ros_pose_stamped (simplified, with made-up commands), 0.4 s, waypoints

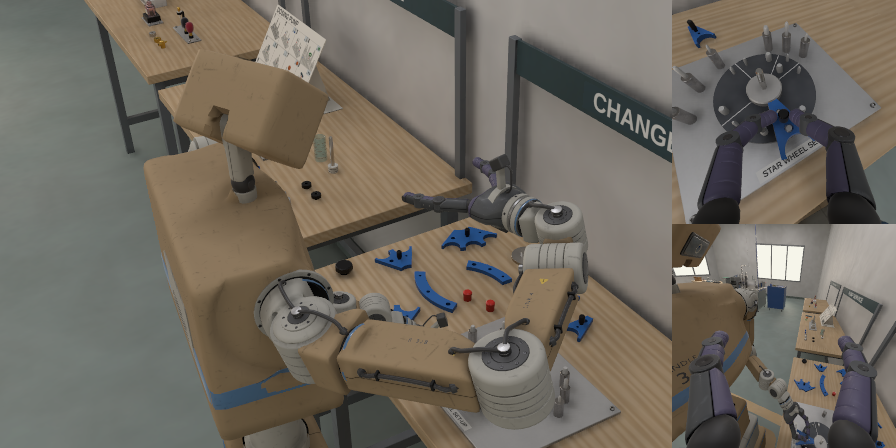R 321 -88 637, -29 95 -7, 96 29 2, 126, tips 0 -74 146, 0 74 147. L 420 39 86, 69 -31 -65, -39 -92 2, 13, tips 0 14 146, 0 -16 146. Base. Camera -205 -1190 1365, 24 80 -55, 94 -34 -7
right_pose: {position: {x: 0.3213, y: -0.0877, z: 0.6374}, orientation: {x: -0.428, y: -0.592, z: -0.413, w: 0.543}}
right_gripper: {position: 0.1261}
right_thumb: {thumb_x: 0.0000, thumb_y: -0.0744, thumb_z: 0.1461}
right_index: {index_x: 0.0000, index_y: 0.0736, index_z: 0.1467}
left_pose: {position: {x: 0.4200, y: 0.0395, z: 0.0862}, orientation: {x: 0.892, y: -0.176, z: 0.406, w: 0.093}}
left_gripper: {position: 0.0133}
left_thumb: {thumb_x: 0.0000, thumb_y: 0.0142, thumb_z: 0.1458}
left_index: {index_x: 0.0000, index_y: -0.0157, index_z: 0.1462}
base: {forward: 0.0000, left: 0.0000, turn_left: 0.000}

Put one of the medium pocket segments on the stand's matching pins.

right_pose: {position: {x: 0.3206, y: -0.0877, z: 0.6377}, orientation: {x: -0.428, y: -0.593, z: -0.413, w: 0.543}}
left_pose: {position: {x: 0.3991, y: 0.0816, z: 0.1278}, orientation: {x: 0.889, y: -0.197, z: 0.402, w: 0.098}}
left_gripper: {position: 0.0262}
left_thumb: {thumb_x: 0.0000, thumb_y: 0.0217, thumb_z: 0.1458}
left_index: {index_x: 0.0000, index_y: -0.0216, index_z: 0.1464}
